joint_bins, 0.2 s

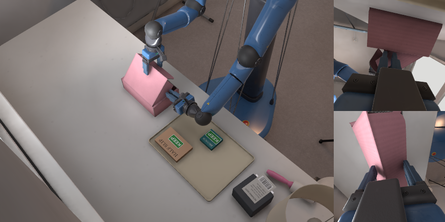R joints -10 10 105 -2 -106 100, 512 -146 168, 16 -1 -99, -99 2 -16, 73. L joints -2 26 37 -100 84 -117, 529 -15 100, -2 -98 -21, 100 -2 0, 13. Torso joints 754. Base. Camera 1125 766 1455, -32 -45 -84, -73 67 -8

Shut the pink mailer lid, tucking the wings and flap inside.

127 123 132 127 136 129 179 127 134 112 130 125 119 34 128 128 128 128
